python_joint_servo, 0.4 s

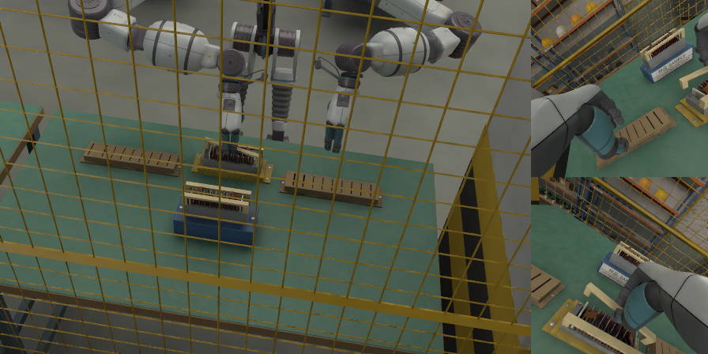R joints 102 36 -99 122 39 -80 94, 626 -2 126, 2 4 -100, 100 0 2, 7, tips 22 42 153, 25 70 154, 7 67 153. L joints 58 70 -44 132 46 -76 55, 582 290 168, 0 0 -100, -100 2 0, 30, tips 21 -33 153, 29 -83 155, 6 -83 154. Torso joints 509. Base. Camera 2002 209 1420, -70 -5 -71, -14 99 6
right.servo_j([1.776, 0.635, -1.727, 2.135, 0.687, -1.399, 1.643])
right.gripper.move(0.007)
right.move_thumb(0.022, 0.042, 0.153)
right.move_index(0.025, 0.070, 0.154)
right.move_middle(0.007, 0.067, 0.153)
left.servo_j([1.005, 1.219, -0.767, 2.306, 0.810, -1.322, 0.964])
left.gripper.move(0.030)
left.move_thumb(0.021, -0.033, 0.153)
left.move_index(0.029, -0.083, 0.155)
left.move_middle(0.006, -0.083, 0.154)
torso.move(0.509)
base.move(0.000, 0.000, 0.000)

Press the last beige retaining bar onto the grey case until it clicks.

right.gripper.move(0.000)
right.move_thumb(0.022, 0.069, 0.143)
right.move_index(0.029, 0.055, 0.148)
right.move_middle(0.007, 0.057, 0.148)
left.move_thumb(0.021, -0.032, 0.153)
left.move_index(0.029, -0.082, 0.155)
